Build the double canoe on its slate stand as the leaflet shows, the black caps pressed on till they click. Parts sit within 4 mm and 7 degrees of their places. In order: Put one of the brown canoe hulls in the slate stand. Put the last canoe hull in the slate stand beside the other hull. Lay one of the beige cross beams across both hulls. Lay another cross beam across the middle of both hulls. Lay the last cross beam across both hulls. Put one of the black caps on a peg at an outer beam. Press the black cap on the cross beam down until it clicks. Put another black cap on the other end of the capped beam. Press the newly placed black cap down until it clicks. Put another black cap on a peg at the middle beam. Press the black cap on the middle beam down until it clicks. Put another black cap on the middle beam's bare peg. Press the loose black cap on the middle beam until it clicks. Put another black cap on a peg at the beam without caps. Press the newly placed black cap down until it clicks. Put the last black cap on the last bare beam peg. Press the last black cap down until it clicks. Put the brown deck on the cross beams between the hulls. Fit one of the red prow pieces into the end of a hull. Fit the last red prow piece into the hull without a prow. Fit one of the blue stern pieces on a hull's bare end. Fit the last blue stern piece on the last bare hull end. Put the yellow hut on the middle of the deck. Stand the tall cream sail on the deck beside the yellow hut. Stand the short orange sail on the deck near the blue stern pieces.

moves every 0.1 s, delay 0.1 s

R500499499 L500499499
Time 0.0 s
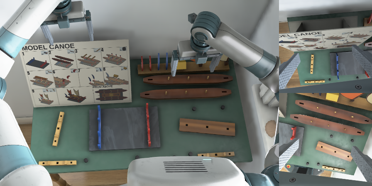C565 R547769395500600500599500512128e616728354 L440752417500600500599500512128e396698345

B501504500
B503514501
B505527502
B508539502
B510549503
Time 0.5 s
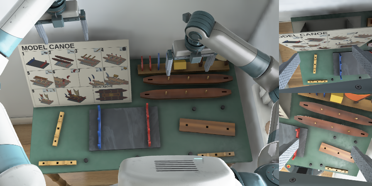C565 R537769396499600500599501512128e605728355 L430752418499600500599501512128e385698345

B511556504
B512560504
B512559504
B511556504
B510549503
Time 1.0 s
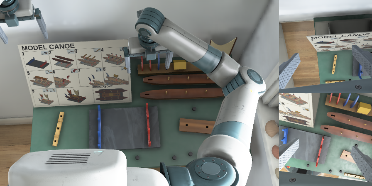C565 R500769399500600500599500514128e571728359 L393753419500600500599500514128e351698346

B508540502
B506529502
B503517502
hold
hold
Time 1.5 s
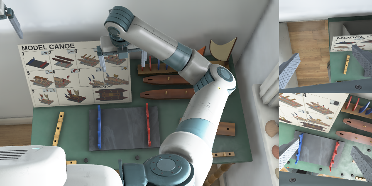C565 R485769400501600500599499514128e557728360 L378753419500600500599500514128e337698346

hold
hold
hold
hold
hold
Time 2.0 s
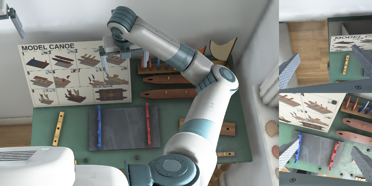C565 R486769400500600500599500514128e557728360 L379753419500600500599500514128e337698346

hold
L502498498
hold
hold
hold
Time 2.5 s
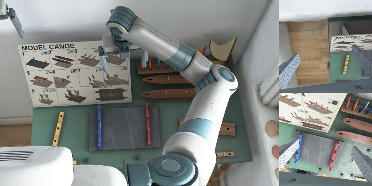C565 R486769399500600500599500514128e557728360 L379752419500600500599500514128e337698346

R506504499501496500460e508493500
R513510500501491500460e520486498
R527520500502483500460e536478493
R537528500503477501474e543482485
R545535501503471502500e546489476
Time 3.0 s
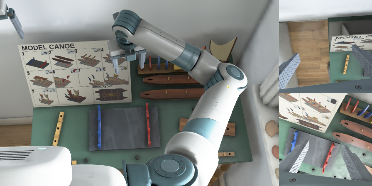C565 R494775400500600502595499531062e567723358 L379753419500600500599500514128e337698346

R548538500503469502500e544495471
R549539501503467503500e540501467
R549540501504467503500
R548540501504467503500
R549539500503467503500
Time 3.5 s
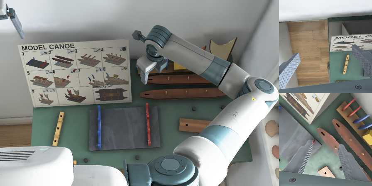C565 R515793401494600505569501572062e585722343 L379752419500600500599500514128e337698346

R548539500503467503500
R549539500503467503500
R548540500503467503500
R548539500502468504500
R544535499501470503500
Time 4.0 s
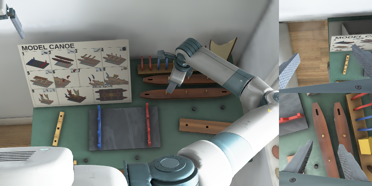C565 R536811401486599503526501596062e595720333 L379752419500600500599500514128e337698346

R539530499501474503500
R529523499501480502500
R520516499501486501500
R510508499501492501500
hold
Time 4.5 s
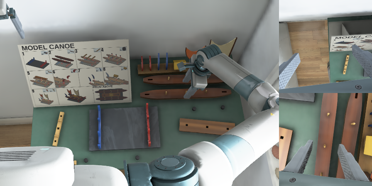C565 R549821401482598499497500600062e596721331 L379752419500600500599500514128e337698346

hold
hold
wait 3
R498497498
hold
hold
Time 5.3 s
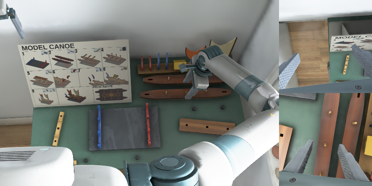C565 R549821401482598499497500600062e596720331 L379752419500600500599500514128e337698346

hold
hold
R499507499
R499516499
R499528499500500499500
R500533499
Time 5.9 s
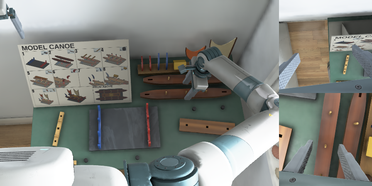C565 R549828401482598499497500600062e594723331 L379752419500600500599500514128e337698346

R499531499
R500523498
R499512498
R500504499
hold
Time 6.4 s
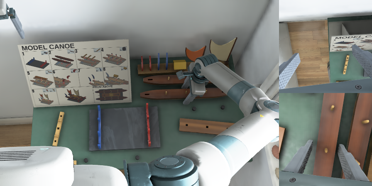C565 R549836400483598499497500600062e590728332 L379752419500600500599500514128e337698346

hold
hold
R499499499500499500460
R499498499500499500460
R499498499500500500460
R499498499500500500490
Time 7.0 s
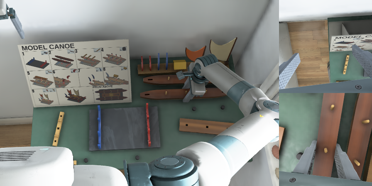C565 R549836401483598499496500600042e590728332 L379752419500600500599500514128e337698346

R499498499500500500490
R499498499500500500490
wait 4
R498491498
R495481495
R488467490
R480457483
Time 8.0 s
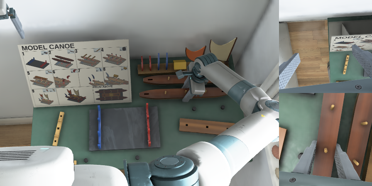C565 R547831399483599499497500600042e593726331 L379752419500600500599500514128e337698346

R474455479
R470460475e511484497
R463473471e505492499
R457485466e499501500
R452494462500499500500e494509501
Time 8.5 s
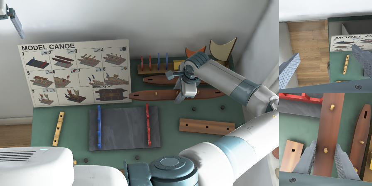C565 R533817389483599500497500600042e597720329 L379752419500600500599500514128e337698346

R449497459
R447498457
R446498458
R447498458
R447499458499499501500
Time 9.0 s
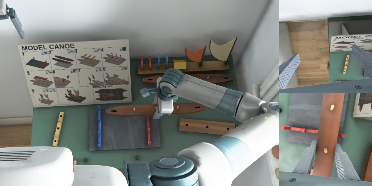C565 R508816369484599500496500600042e592728329 L379752419500600500599500514128e337698346

R447498458
R448498459
R452500462
R458502467
R469503474
